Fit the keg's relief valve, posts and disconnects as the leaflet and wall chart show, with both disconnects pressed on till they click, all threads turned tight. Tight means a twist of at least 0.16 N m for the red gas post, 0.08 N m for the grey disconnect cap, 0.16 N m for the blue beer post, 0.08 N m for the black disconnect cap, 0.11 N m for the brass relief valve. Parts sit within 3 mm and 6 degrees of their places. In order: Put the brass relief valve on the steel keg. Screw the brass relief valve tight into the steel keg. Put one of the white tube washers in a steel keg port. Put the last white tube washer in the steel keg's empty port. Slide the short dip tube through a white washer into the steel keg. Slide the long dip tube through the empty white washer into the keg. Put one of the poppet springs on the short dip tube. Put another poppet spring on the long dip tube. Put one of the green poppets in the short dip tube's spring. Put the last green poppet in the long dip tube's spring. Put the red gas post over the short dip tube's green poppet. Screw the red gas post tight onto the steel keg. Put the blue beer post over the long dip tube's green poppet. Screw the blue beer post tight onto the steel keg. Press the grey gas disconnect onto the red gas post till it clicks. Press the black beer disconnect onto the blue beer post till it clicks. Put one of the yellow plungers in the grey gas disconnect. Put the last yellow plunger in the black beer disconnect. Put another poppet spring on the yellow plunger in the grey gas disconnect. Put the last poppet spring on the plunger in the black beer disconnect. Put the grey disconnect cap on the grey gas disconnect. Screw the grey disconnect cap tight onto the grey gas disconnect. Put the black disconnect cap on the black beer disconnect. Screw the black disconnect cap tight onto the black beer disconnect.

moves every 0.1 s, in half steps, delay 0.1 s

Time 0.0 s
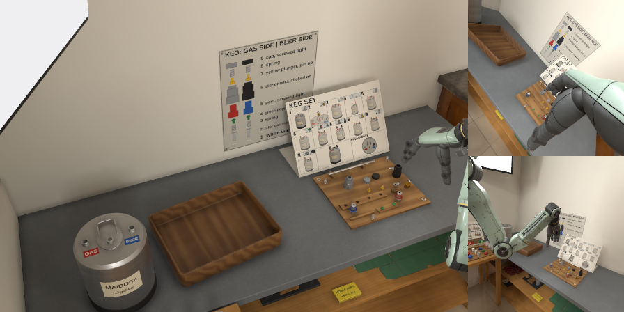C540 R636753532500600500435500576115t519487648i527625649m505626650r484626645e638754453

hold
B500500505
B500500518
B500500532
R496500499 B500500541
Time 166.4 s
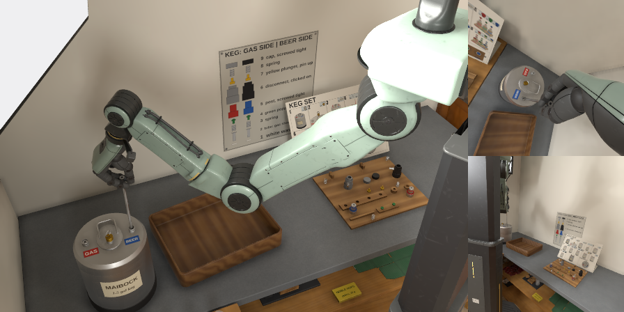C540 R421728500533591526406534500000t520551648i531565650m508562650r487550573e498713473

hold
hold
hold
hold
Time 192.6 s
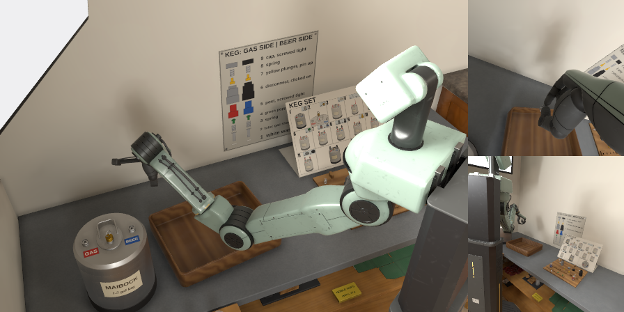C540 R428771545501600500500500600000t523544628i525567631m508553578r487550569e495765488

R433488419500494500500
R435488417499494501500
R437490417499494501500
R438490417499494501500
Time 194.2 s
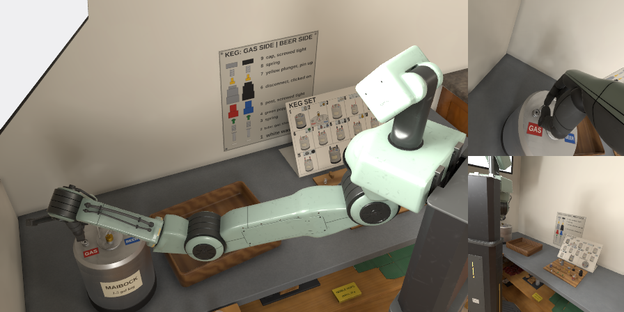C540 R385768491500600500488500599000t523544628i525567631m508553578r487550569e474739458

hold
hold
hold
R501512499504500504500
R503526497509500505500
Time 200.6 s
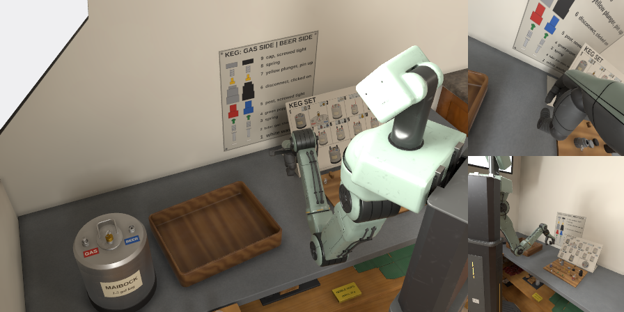C540 R544807596499600500497500600005t522539628i524574631m508552589r487549580e562798495

R594524539
R594522539501502499500
R594522539
R590524535500502500500
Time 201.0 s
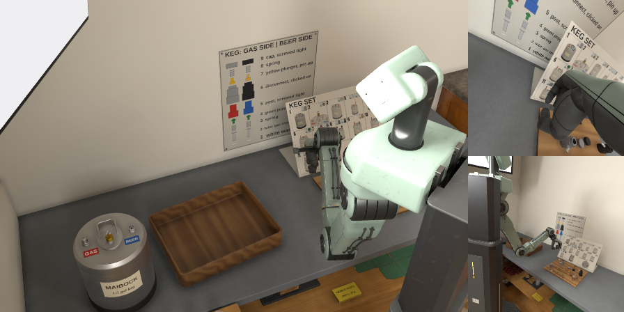C540 R565812605499600500498500600005t522539628i524574631m508552589r487549580e569797499

R574534529
R554542521501502499500
R526540510
R506532503
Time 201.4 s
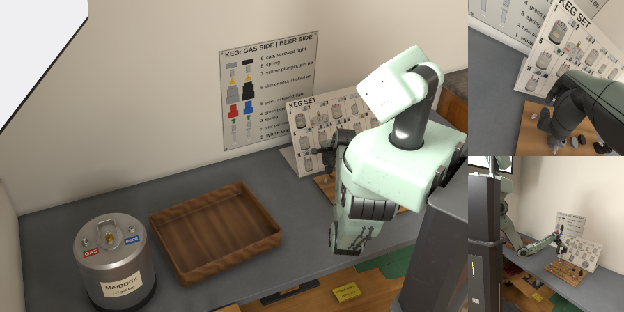C540 R580821611499600499499501600005t522539628i524574631m508552589r487549580e576795501

R499518499
hold
hold
hold
hold
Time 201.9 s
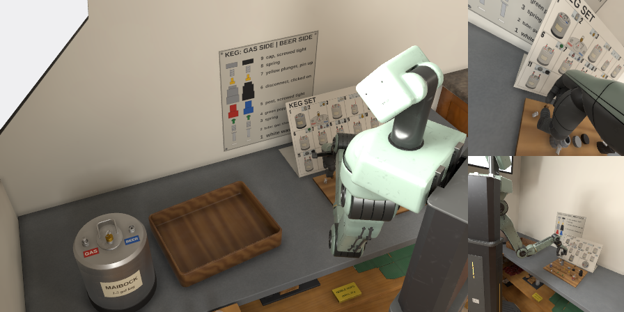C540 R580824611500600500500500600005t522539628i524574631m508552589r487549580e575796500

R500518497
R503536497
R501542499
R501538499
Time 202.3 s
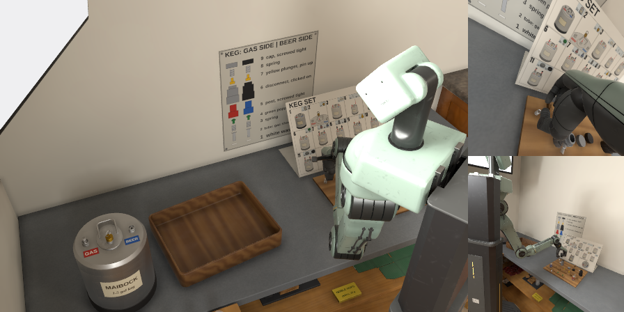C540 R580829611500600500500500600005t522539628i524574631m508552589r487549580e575796499

R501530499
R500518500
R500508500
hold
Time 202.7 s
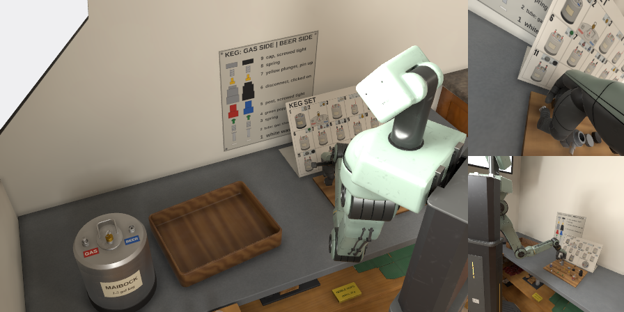C540 R580834610500600500500500600005t522539628i524574631m508552589r487549580e575797497

hold
Rt500501500i501498499
Rt500505500i501495500
hold
Ri500495500
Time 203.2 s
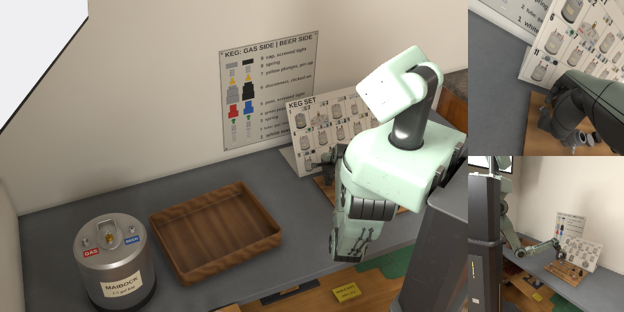C540 R580835610500600500500500600000t523543628i525570631m508552589r487549580e575797497

Rt499503500i500495500
Rt500503500i501495500
Rt500500499i500499499
Rt501502497i501497497m500500497r500500497
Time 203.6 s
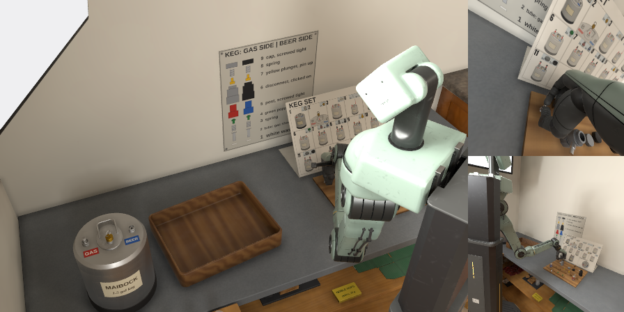C540 R580834610500600500500500600000t522543630i525567632m508552589r487549580e575797497

Rm500500496r500500496
Rt501504498i501496498
Ri500497499m500500496r500500497
Rm500500496r500500497
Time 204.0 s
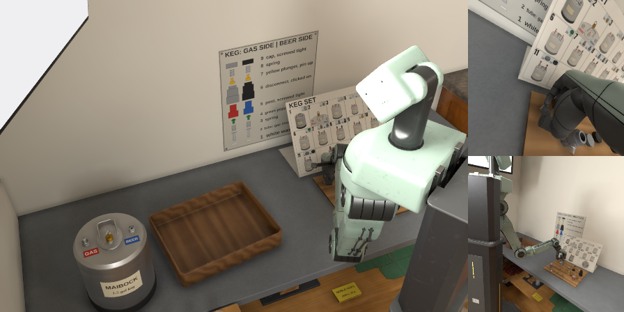C540 R580835610500600500500500600000t522543628i525567630m508552585r487549576e575797497

Rm500500496r500500497
Rm500500496r500501497
R500496500
R499488499m500501497r500501497
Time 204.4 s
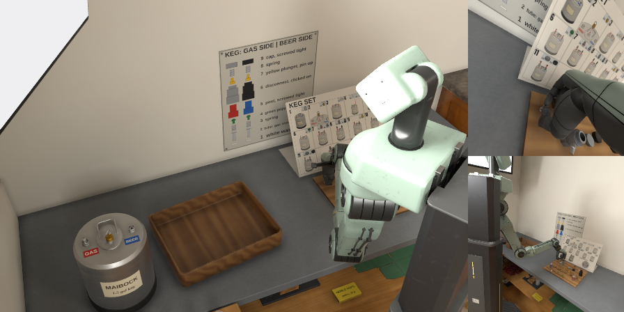C540 R580835610500600500500500600000t522543628i525567631m508553580r487549572e575797497

R494470497
R485454492
R457454473500494500500
R427462453499488499500
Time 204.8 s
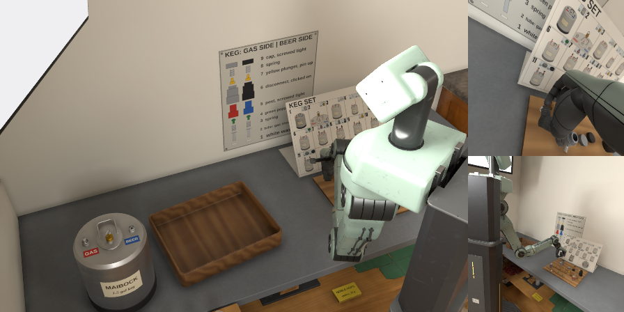C540 R578827609500600501499499600000t522543628i525567631m508553578r487550569e575797497

R412468442499486499500
R410472441499486501500
R410474441499486501500
R412474442497486500500
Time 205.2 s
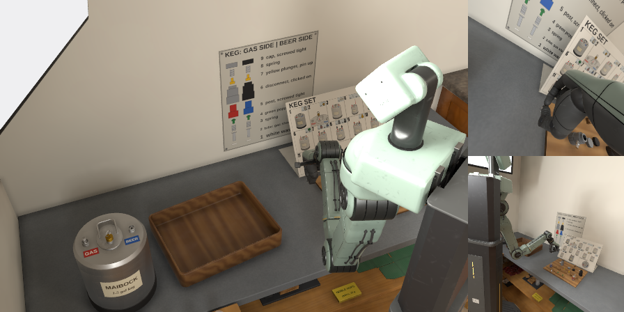C540 R559820596500600501489499599000t522543628i525567631m508553578r487550569e570800490

R412474442497486500500
R409474443499486501500
R409474443499486501500
R410474441499486501500
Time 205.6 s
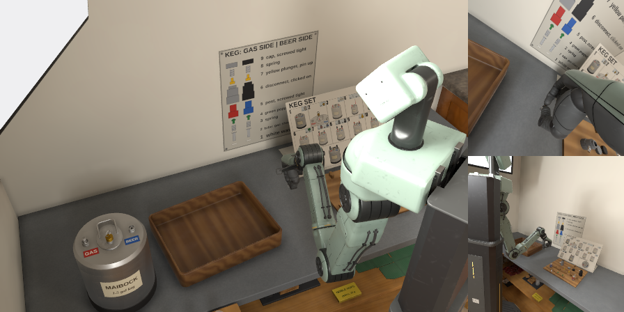C540 R539814584501600501479499598000t522543628i525567631m508553578r487550569e565802484

R410472441499486501500
R412472442497486500500
R411472444496486502500
R409472443499486501500
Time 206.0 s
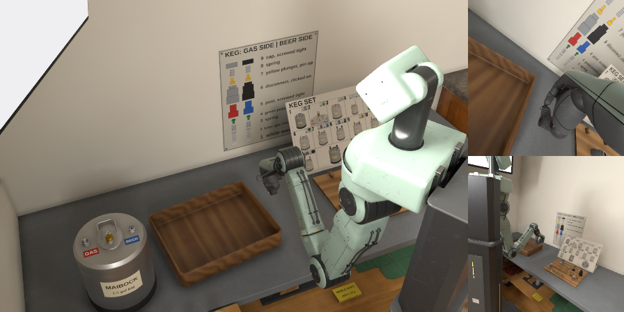C540 R517807569501600500467500595000t523543628i525567631m508553578r487550569e559802480

R409472443499486501500
R410472441499486501500
R410472441499486501500
R411470444497486500500
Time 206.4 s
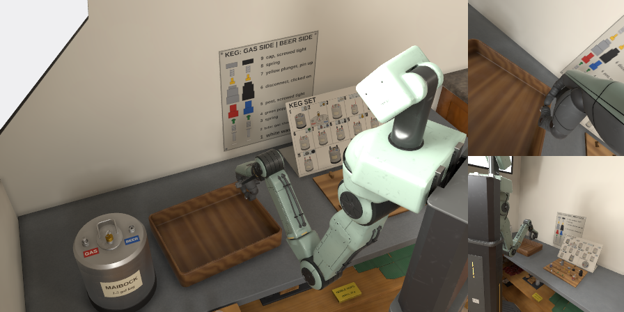C540 R499801558501600501459499591000t523543628i525567631m508553578r487550569e554802480

R412468445497486500500
R413468444499486501500
R413466444499486501500
R413464444499486501500
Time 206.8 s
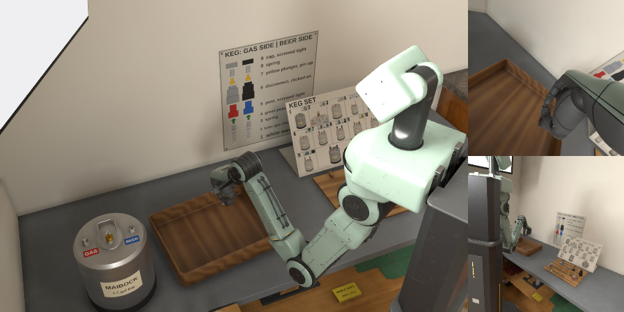C540 R477793543501600501449500586000t523543628i525567631m508553578r487550569e541798481

R415462445499486501500
R415462445499486501500
R415460445499488501500
R415460445499488501500
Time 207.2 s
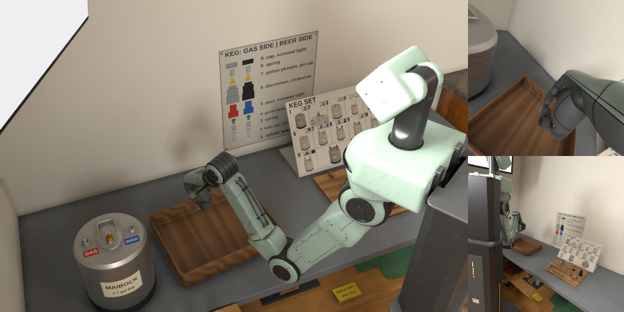C540 R458784531500600500440500580000t523543628i525567631m508553578r487550569e527793481

R415460445500486500500
R416458446500486500500
R416458446499486501500
R418460445499486501500
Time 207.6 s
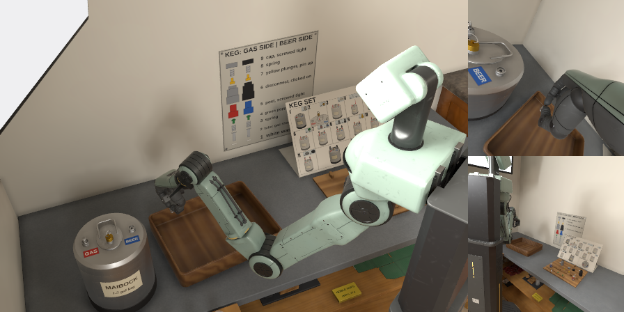C540 R441776520501600500433500574000t523543628i525567631m508553578r487550569e516787480

R416460444499486501500
R416460446500486503500
R424464450500488503500
R435472458499490501500
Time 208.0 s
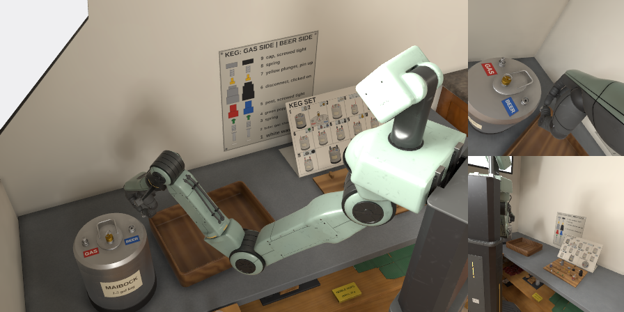C540 R423768508501600500426500567000t523543628i525567631m508553578r487550569e502777476

R462494477
R488516492500498503500
R500516500t500503499r500501500
Rt500502500m500500502r500500501
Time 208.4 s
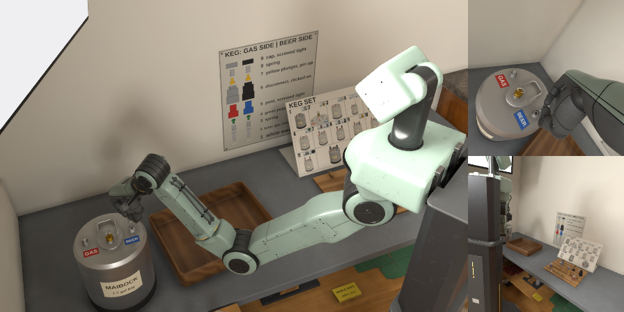C540 R416767503501600500423500564000t523543628i525567631m508553578r487550569e497773474

Rm500499503r500500502
Ri500498499r500499503
Rm500500502
hold
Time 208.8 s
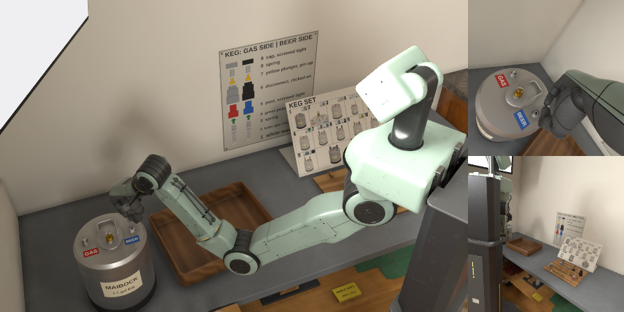C540 R416767503500600500423500564000t522543629i525567631m508553581r487550572e498774474

hold
R501514501496500499500
R501528501491500498500
R501528501493500499500
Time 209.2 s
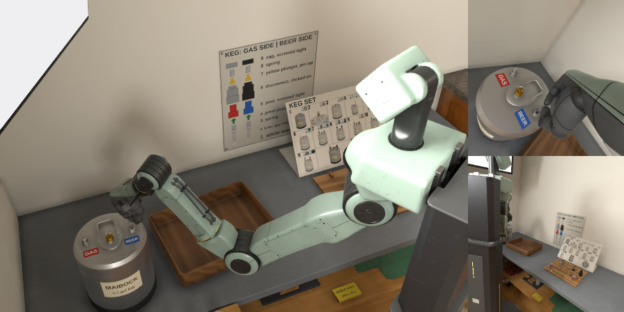C540 R416770503501600498423502564000t522543629i525567631m508553581r487550572e498774474

R501520501496500502500
R501516501
R500512500
R500506500
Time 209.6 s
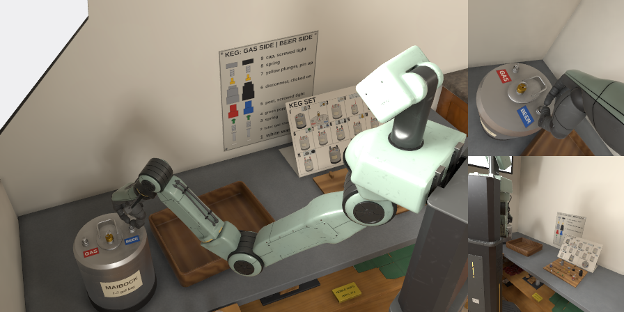C540 R416774503500600495423503564000t522543629i525567631m508553581r487550572e501777474

Rm500500501
Rt500501500i500499500
Rt500499500i500501500m500500499
Rm500500499
Rt500498500i500502500
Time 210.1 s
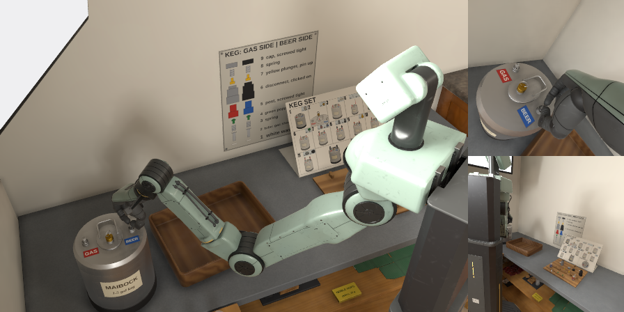C540 R416775503500600495423503564000t522542629i525567631m508553581r487550572e501777474

Rt500498500
Rt500497500i499503500
Rt500497500i499505500m500500504r500499503
Rt500499500m500499506r500499505
Rm500500503r500499505
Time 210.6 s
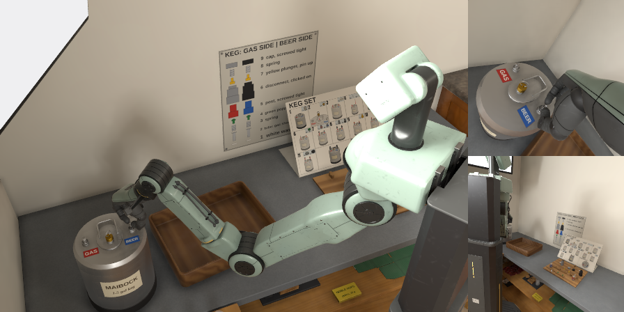C540 R416775503500600495423503564003t522539629i524571631m508553582r487549573e501777474

Rm499500503r500500504
Rm499500503
Rm500500503
Rm500500502
